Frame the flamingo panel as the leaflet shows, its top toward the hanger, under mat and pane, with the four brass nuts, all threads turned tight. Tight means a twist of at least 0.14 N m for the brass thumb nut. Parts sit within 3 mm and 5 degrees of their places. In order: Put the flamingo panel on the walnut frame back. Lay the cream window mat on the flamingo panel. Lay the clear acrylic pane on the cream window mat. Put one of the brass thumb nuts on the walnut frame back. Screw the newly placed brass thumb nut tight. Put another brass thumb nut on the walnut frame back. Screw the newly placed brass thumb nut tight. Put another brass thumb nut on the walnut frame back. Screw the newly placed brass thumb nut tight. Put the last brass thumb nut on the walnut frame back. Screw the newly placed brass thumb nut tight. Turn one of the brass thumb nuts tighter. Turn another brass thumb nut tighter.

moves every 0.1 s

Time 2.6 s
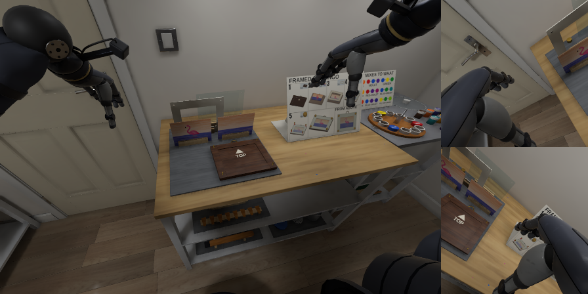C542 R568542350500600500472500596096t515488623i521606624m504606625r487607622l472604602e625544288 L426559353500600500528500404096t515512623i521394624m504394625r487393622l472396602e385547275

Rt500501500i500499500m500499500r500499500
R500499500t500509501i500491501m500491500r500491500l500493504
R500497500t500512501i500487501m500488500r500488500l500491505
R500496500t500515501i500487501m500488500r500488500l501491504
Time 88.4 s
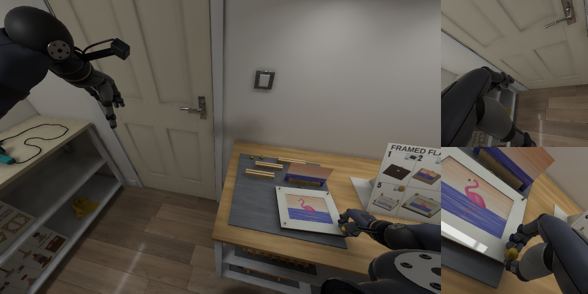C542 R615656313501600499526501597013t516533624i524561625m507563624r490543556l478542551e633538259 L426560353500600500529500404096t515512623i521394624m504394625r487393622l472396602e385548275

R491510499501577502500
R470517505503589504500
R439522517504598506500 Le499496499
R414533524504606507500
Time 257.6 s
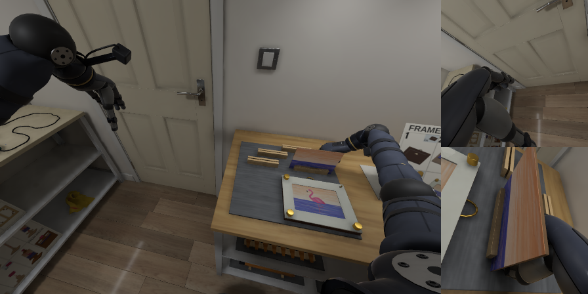C542 R617640376498599490413504549022t515527624i524565625m506565625r490540566l478539560e609586302 L426561353500600500529500404096t515512623i521394624m504394625r487393622l472396602e385549276

Rt500504500i500495500m500495500
Rt500504500i500495500m500495500
Rt500504500i500494500m500495500
Rt500502499i499498499m500499499
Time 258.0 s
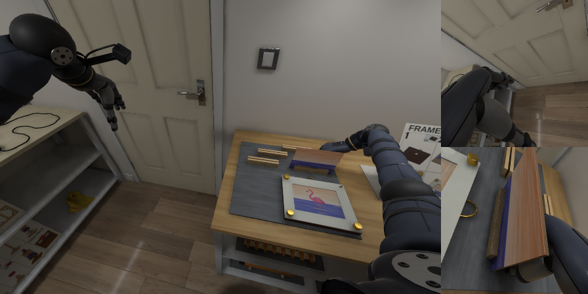C542 R617640376498599490413504549016t515529625i525560626m506561626r490540566l478539560e609586302 L426561353500600500529500404096t515512623i521394624m504394625r487393622l472396602e385549276

Rt501509497i499496498m500497498r500500499l501501498
Rt502516495i498494497m500494497r500500497
Rt502517495i498492497m500493497l501500497
Rr500500497l501500497
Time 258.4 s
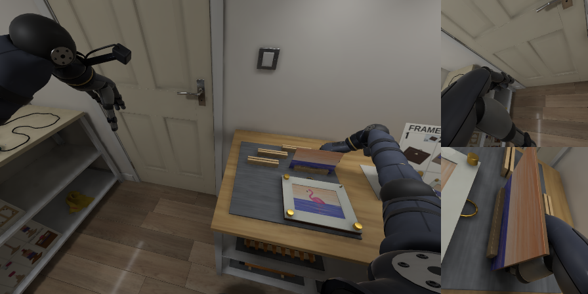C542 R617641376498599490413504549014t515532624i524560625m506561625r490540563l479539557e609586302 L426561353500600500529500404096t515512623i521394624m504394625r487393622l472396602e385549276

Rr500500497
Rm499493497r500500497l500500498
Rr500500497l500500498
hold
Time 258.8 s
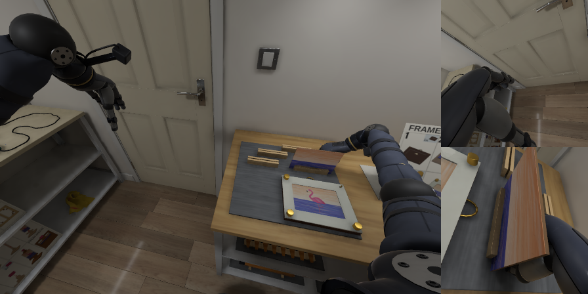C542 R617641376498599490413504549013t515532624i523560625m506560625r491540559l479540554e609586302 L426561353500600500529500404096t515512623i521394624m504394625r487393622l472396602e385549276

Rt501514496r500501497l500501498
R500496500
R500489500
R500483500r499501499l500501499
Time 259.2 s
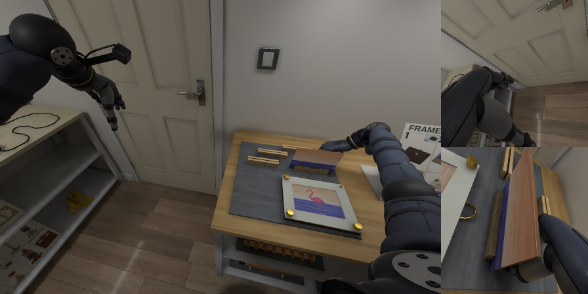C542 R617638376498599490413504549013t515532624i523560625m505560625r491541557l479541552e609585301 L426561353500600500529500404096t515512623i521394624m504394625r487393622l472396602e385549276

R500480500
R500474500500500501500
R500465501t500514496r500502499l500501499
R500460501
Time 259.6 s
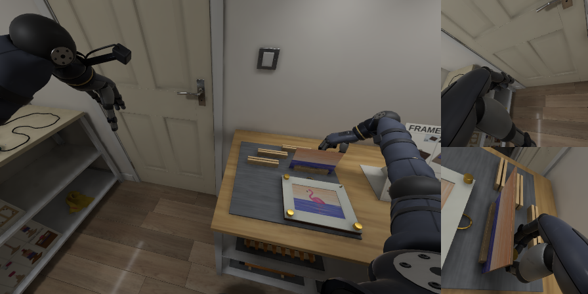C542 R617625377498599490413503549013t515532624i523560625m505560625r490542556l478542551e611582301 L426561353500600500529500404096t515512623i521394624m504394625r487393622l472396602e385549276

R500457500
R500457500
R500457500
R501463492500495500500
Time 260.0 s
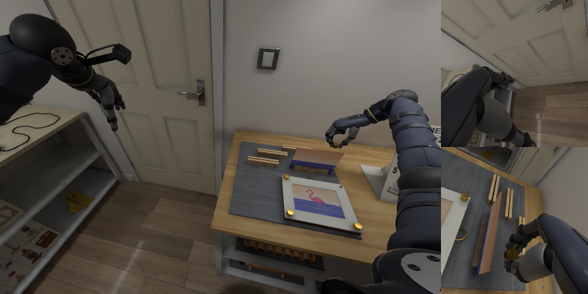C542 R617606377498599490413503549013t514532624i523560625m505560625r490543556l478542551e613576302 L426561353500600500529500404096t515512623i521394624m504394625r487393622l472396602e385549276

R502472477499488500500
R504484464499481500500e517493480
R506493456500477500500e525489469
R505503454500476500500e528483464
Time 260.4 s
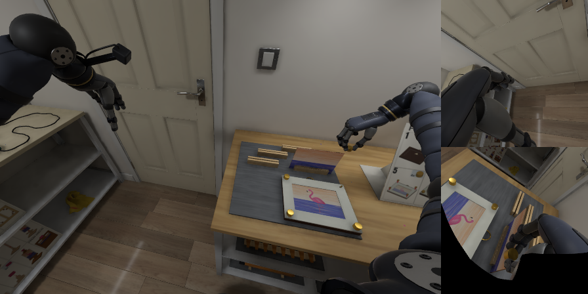C542 R619600361502599490402504522013t514532624i523560625m505560625r490543556l478542551e620572294 L426561353500600500529500404096t515512623i521394624m504394625r487393622l472396602e385549276

R504512456499476501500e524479464
R503522465499479501500
R502533478500484501500
R500540488500489501500
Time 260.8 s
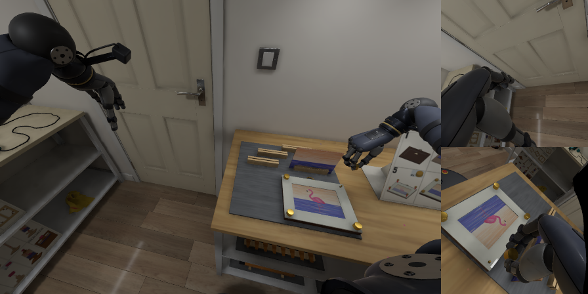C542 R621611348504599491400504494013t514532624i523560625m505560625r490543556l478542551e628565283 L426561354500600500529500404096t515512623i521394624m504394625r487393622l472396602e386549276

R500542494499492501500
R500536497499494500500
R499526499500496500500
R499515499
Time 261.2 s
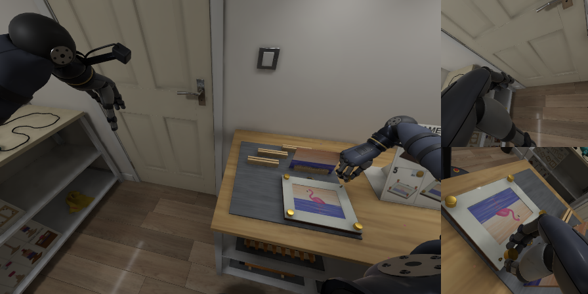C542 R620625347504599490401503486013t514532624i523560625m505560625r490543556l478542551e626571283 L426561353500600500529500404096t515512623i521394624m504394625r487393622l472396602e385549276

R500506499500499500500
hold
R500499500
hold
hold
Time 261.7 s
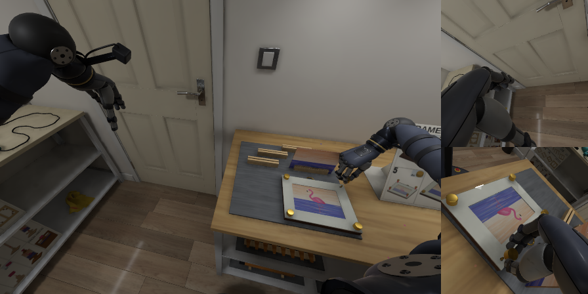C542 R620626347504599490401503485013t514532624i523560625m505560625r490543556l478542551e626572284 L426561353500600500529500404096t515512623i521394624m504394625r487393622l472396602e385549276

R500501499503497501500
R501504499506495503500
R501505498506494503500
R501504498505495503500
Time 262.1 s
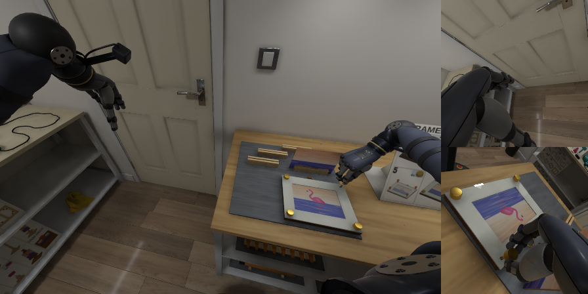C542 R620628347501600497402501478013t514532624i523560625m505560625r490543556l478542551e627571282 L426561353500600500529500404096t515512623i521394624m504394625r487393622l472396602e385549276

R501502499504497502500
Rt502515495
hold
hold
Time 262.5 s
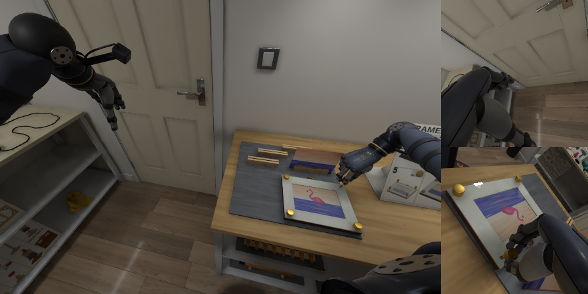C542 R621628347500600500403500477013t514532624i523560625m505560625r490543556l478542551e627570281 L426561353500600500529500404096t515512623i521394624m504394625r487393622l472396602e385549276

R499507499
R498514498
R499514498
R500509500
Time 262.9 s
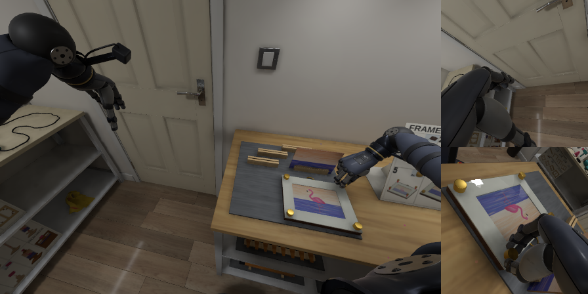C542 R620633346500600500403500477013t514532624i523560625m505560625r490543556l478542551e627572281 L426561353500600500529500404096t515512623i521394624m504394625r487393622l472396602e385549276

R500506500
R500505500
R500503500
hold
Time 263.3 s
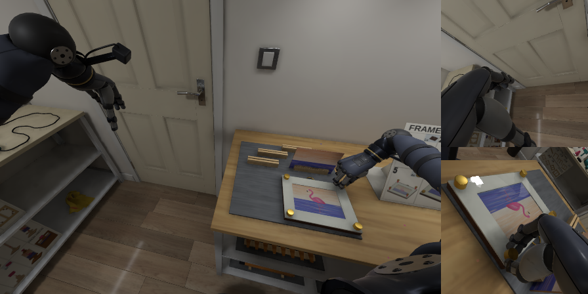C542 R620634347500600500403500477013t514532624i523560625m505560625r490543556l478542551e626574282 L426561353500600500529500404096t515512623i521394624m504394625r487393622l472396602e385549276

hold
hold
Re498508499
Re496516499
Re494519499
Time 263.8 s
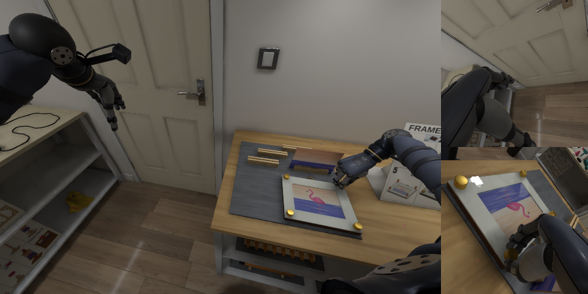C542 R620635347500600500403500477013t514532624i523560625m505560625r490543556l478542551e626577281 L426561353500600500529500404096t515512623i521394624m504394625r487393622l472396602e385549276

Re493519500
Re492520501
Re491520502
hold
